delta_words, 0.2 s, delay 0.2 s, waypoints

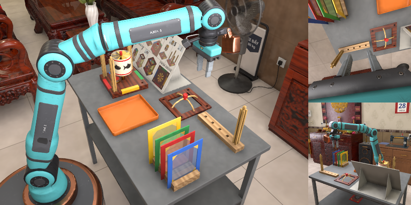R 188 592 925, 0 100 0, -49 -1 87, 43. Base. Camera 918, -1 63 78, 100 1 0

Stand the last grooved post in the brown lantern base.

R right 91 down 10 near 62 cw 3 B500500500
